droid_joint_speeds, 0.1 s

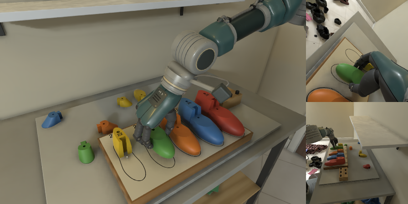R joints 123 42 -117 125 99 -45 -2, 420 -20 899, 13 -18 -97, 20 97 -16, 39, tips 14 19 124, 24 73 125, 6 73 125, -10 43 56, -22 42 51. Torso joints 559. Base. Camera 167 221 1226, 63 -56 -54, -67 -74 -1

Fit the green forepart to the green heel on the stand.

[-0.12, -0.02, -0.08, 0.03, -0.23, 0.09, 0.11, 0.74, 0.000, 0.000, 0.000, 0.000, 0.000, 0.000, 0.000, 0.000, 0.000, 0.000, 0.000, 0.000, 0.000, 0.000, 0.000, 0.001, 0.000, 0.000, 0.00]
